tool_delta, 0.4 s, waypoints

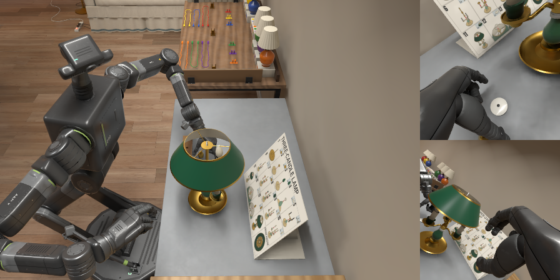R -194 857 555, 43 76 48, 51 -65 57, 49, tips 15 15 124, 24 79 125, 6 78 125, -10 40 66, -22 39 60. L -23 1144 1098, -12 95 -29, -93 0 37, 71, tips 15 12 123, 15 -104 124, 6 -44 74, -10 -40 66, -21 -39 60. Base. Camera 1197, 0 69 73, 100 0 0

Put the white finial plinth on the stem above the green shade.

R500500500t500500500i500500500m500500500r500500500l500500500 L501495517500500500475t500485501i499524487m500501500r500500500l500500500 B500500500
